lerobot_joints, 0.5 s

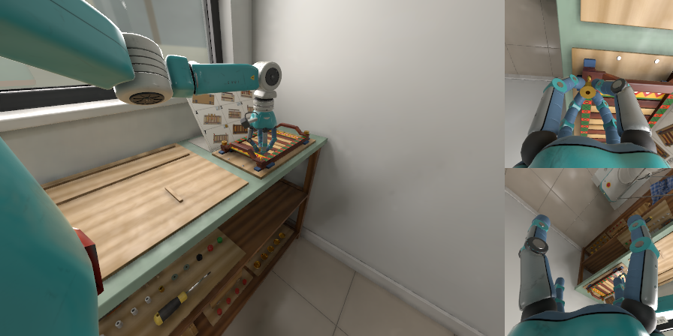R joints 92 30 -51 85 94 -113 -14, 442 -61 396, 0 0 -100, 0 100 0, 126, tips 0 -73 123, 72 0 123, 0 72 123, -72 0 123. L joints 50 44 -40 64 -118 91 159, 545 379 89, -2 0 -100, -76 65 1, 16, tips 0 15 123, 17 0 123, 0 -15 123, -13 0 123. Torso joints 535. Base. Head 42 32. Camera 141 60 332, 63 57 -53, 67 -74 0
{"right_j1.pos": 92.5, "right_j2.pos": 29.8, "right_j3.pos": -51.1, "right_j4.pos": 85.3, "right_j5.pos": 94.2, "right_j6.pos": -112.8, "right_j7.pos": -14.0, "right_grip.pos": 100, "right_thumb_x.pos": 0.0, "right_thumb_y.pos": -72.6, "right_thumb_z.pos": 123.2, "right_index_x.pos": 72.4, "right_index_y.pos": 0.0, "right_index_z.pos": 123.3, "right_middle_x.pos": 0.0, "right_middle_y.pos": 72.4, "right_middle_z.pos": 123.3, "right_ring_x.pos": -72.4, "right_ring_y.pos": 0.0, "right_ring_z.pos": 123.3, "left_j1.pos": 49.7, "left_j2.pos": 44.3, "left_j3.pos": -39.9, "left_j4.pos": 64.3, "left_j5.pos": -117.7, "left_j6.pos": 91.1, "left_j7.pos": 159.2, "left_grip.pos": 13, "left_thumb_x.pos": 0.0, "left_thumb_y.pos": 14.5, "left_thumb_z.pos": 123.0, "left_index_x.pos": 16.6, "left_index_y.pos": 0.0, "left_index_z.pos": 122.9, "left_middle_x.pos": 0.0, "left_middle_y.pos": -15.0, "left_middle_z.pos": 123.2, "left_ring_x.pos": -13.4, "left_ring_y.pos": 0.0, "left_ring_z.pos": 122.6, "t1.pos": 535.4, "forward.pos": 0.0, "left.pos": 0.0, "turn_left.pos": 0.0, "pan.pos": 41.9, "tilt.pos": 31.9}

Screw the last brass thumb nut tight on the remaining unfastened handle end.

{"right_j1.pos": 92.5, "right_j2.pos": 29.7, "right_j3.pos": -51.2, "right_j4.pos": 85.0, "right_j5.pos": 94.1, "right_j6.pos": -112.8, "right_j7.pos": -14.3, "right_grip.pos": 100, "right_thumb_x.pos": 0.0, "right_thumb_y.pos": -72.5, "right_thumb_z.pos": 123.2, "right_index_x.pos": 72.3, "right_index_y.pos": 0.0, "right_index_z.pos": 123.3, "right_middle_x.pos": 0.0, "right_middle_y.pos": 72.3, "right_middle_z.pos": 123.3, "right_ring_x.pos": -72.3, "right_ring_y.pos": 0.0, "right_ring_z.pos": 123.3, "left_j1.pos": 49.8, "left_j2.pos": 44.1, "left_j3.pos": -39.9, "left_j4.pos": 63.8, "left_j5.pos": -117.8, "left_j6.pos": 91.0, "left_j7.pos": 159.0, "left_grip.pos": 1, "left_thumb_x.pos": -1.0, "left_thumb_y.pos": -3.4, "left_thumb_z.pos": 113.0, "left_index_x.pos": -5.2, "left_index_y.pos": -1.0, "left_index_z.pos": 110.7, "left_middle_x.pos": -3.0, "left_middle_y.pos": 10.0, "left_middle_z.pos": 108.2, "left_ring_x.pos": 4.8, "left_ring_y.pos": -1.0, "left_ring_z.pos": 112.3, "t1.pos": 535.4, "forward.pos": -0.3, "left.pos": 0.0, "turn_left.pos": 0.0, "pan.pos": 41.8, "tilt.pos": 31.9}
